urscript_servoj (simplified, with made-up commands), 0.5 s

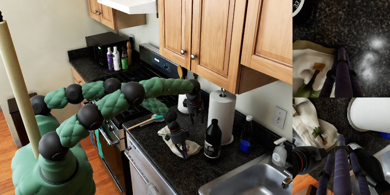R joints -2 57 4 51 -16 54 -81, 774 -153 201, 26 12 -96, 96 -6 26, 43. L joints -18 83 -1 54 7 36 -35, 676 -186 16, 11 -44 -89, -73 -64 23, 4. Torso joints 370. Camera -7 -1103 1027, 39 78 -49, 88 -48 -5
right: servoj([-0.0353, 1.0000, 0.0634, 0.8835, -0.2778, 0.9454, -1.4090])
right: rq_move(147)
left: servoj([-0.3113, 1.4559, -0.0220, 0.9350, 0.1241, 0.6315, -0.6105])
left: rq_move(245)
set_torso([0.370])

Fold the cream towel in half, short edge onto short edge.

right: servoj([-0.0281, 0.9824, 0.1144, 0.9470, -0.3643, 0.8733, -1.3752])
left: servoj([-0.3280, 1.3525, 0.0355, 1.0803, 0.1427, 0.5297, -0.6128])
left: rq_move(255)
